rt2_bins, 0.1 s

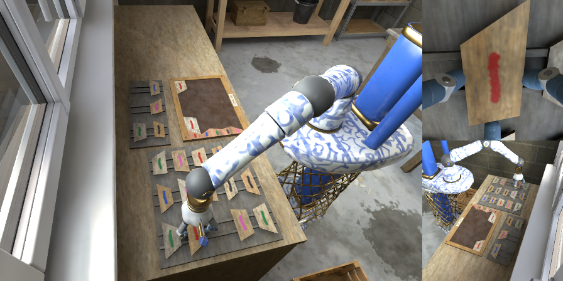R 597 260 20, 0 0 -100, 85 -53 0, 63, tips 0 -37 147, 34 20 146, -36 20 147. Base. Camera 693 548 781, -23 -61 -76, -97 24 10

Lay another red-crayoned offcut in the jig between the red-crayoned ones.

0 128 128 133 128 128 128 169 128 128 128 128 128 128 128 128 128 128 128 128
